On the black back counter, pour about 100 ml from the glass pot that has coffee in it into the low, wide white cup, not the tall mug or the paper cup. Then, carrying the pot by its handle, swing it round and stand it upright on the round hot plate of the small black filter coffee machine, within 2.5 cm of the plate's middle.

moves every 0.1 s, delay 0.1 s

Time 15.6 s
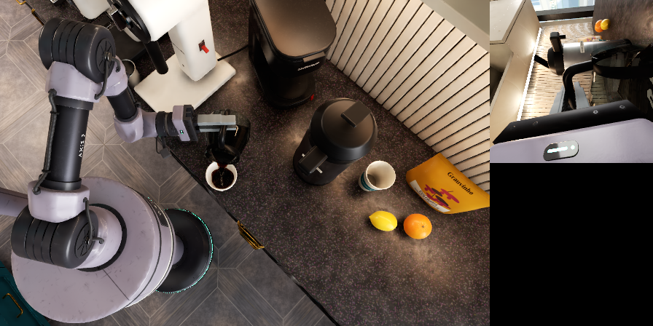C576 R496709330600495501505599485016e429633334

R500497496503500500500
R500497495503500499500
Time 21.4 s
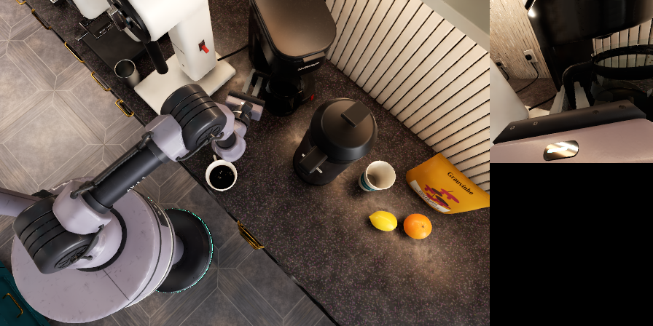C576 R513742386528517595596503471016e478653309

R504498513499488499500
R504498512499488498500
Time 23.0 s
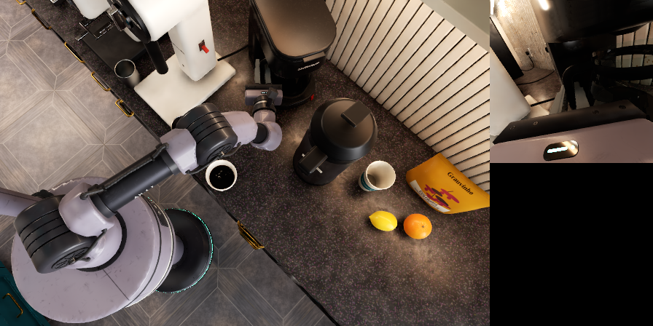C576 R516744396499518598600502501016e483663306

hold
hold
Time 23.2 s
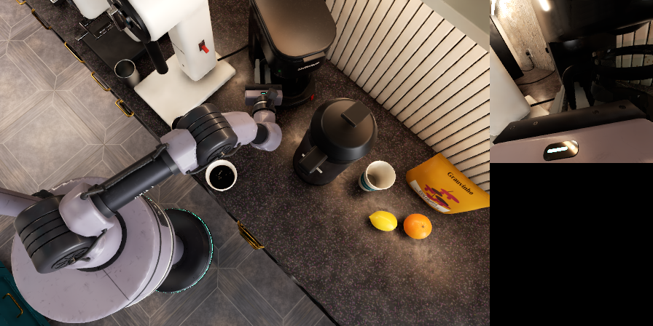C576 R516744396499517598600502501016e483663306

hold
hold
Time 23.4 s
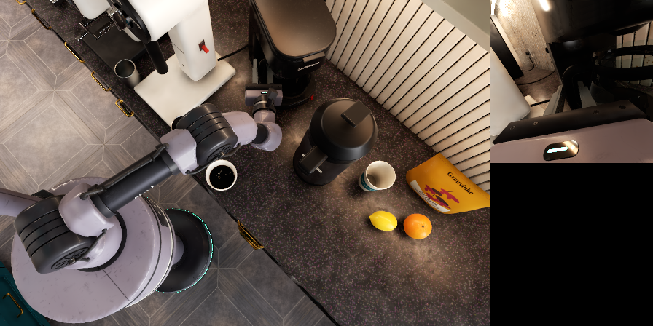C576 R516744396499517598600502501036e483663306

hold
R500500499
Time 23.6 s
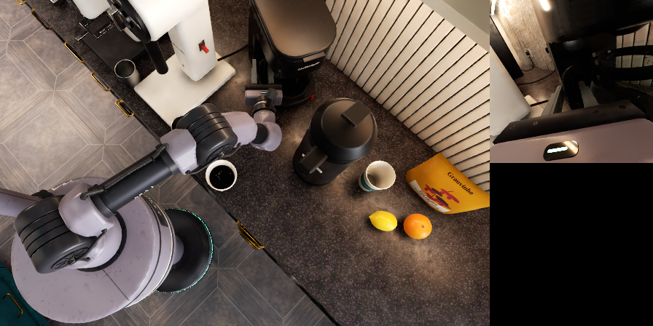C576 R516744396499517598600502501036e483663306

R500500493
R500499485
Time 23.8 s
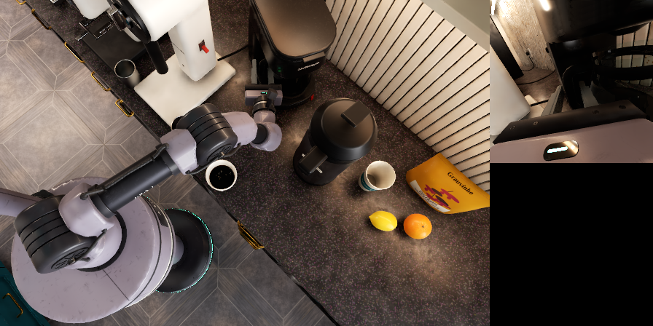C576 R516744395499518598600502501036e483663305

R499497475
R497498466
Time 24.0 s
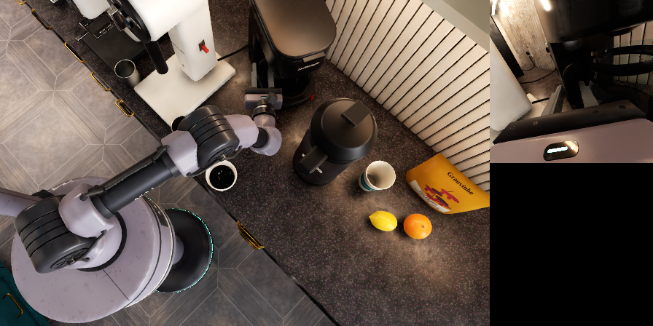C576 R516743389499518598600501501036e485661302

R491503463499500501500
R484509465498499503500
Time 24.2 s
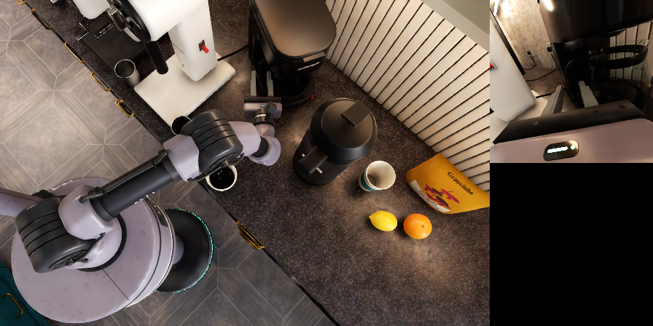C576 R514744381500518598600502500036e486658299

R486501467
R494484468500499500500
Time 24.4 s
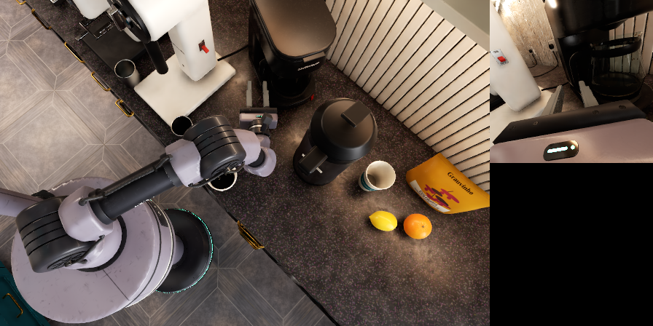C576 R511744374499519598600504500036e488655295

R499474469501499499500
R501471472502499499500
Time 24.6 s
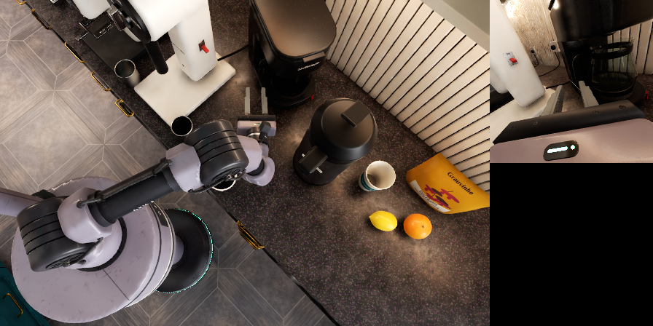C576 R510739367500519598600503500036e489649290

R502475478502499499500
R501482484501499499500
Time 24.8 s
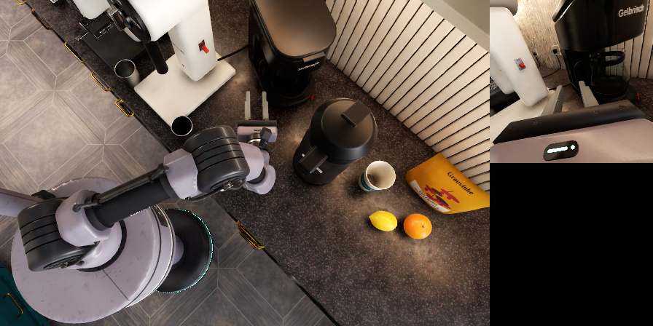C576 R511733361500518598600502500036e489644286

R500489491
hold
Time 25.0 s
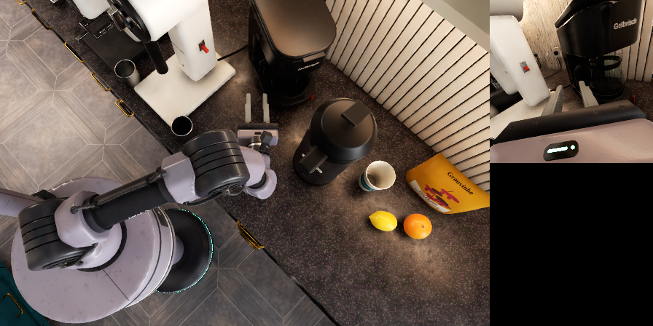C576 R511730359500518598600501500036e489642284

hold
hold
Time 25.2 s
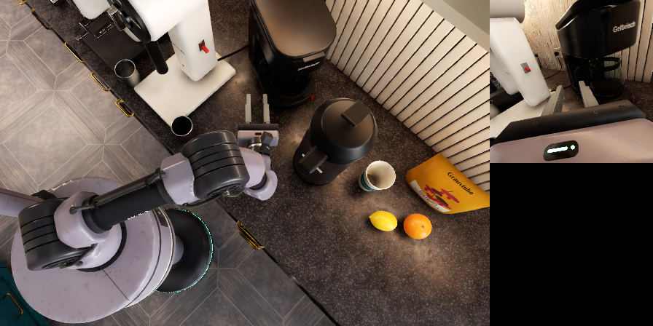C576 R511730359499517598600501501036e489642284

hold
hold
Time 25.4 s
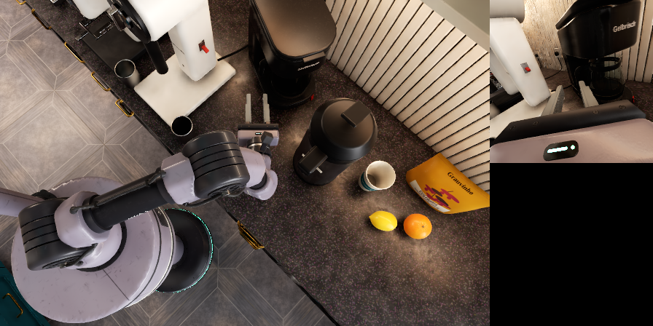C576 R511730359499517598600501501036e489642284

hold
hold
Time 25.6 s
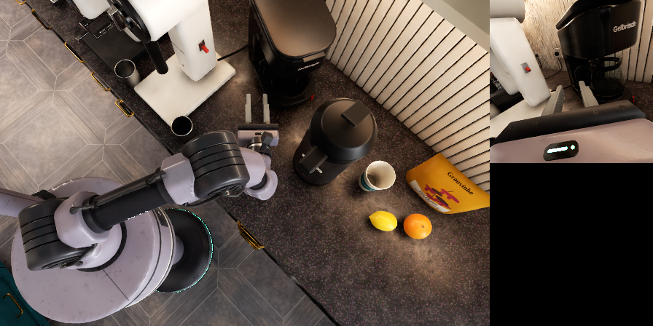C576 R511730359499517598600501501036e489642284

hold
hold
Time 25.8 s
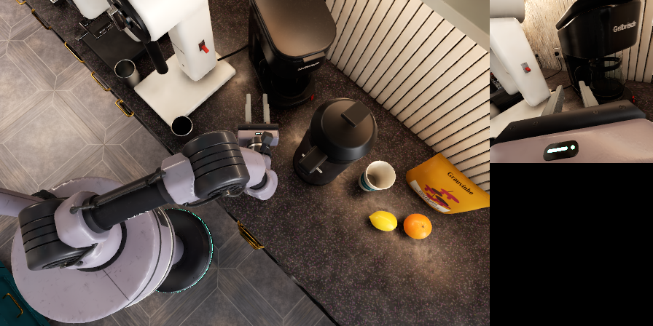C576 R511730359499517598600501501036e489642284

hold
hold
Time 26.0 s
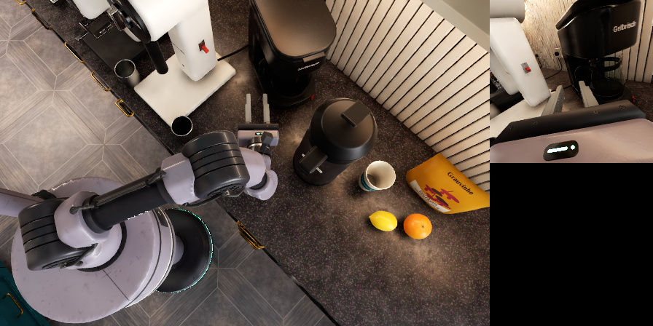C576 R511730359499517598600501501036e489642284

hold
hold
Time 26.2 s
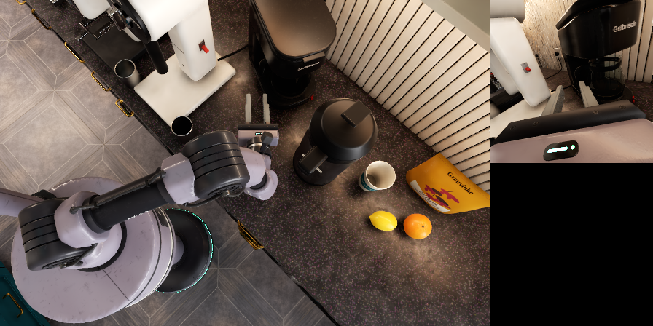C576 R511730359499517598600501501036e489642284

hold
hold
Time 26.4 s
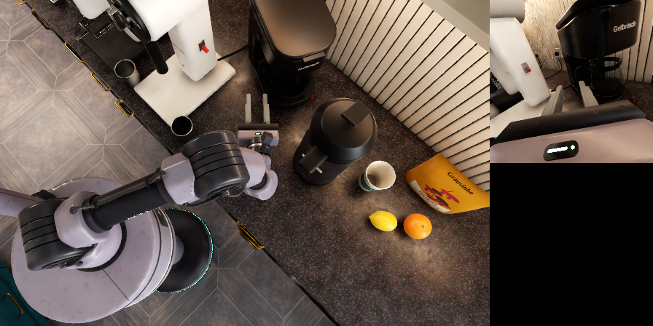C576 R511730359499517598600501501036e489642284

done
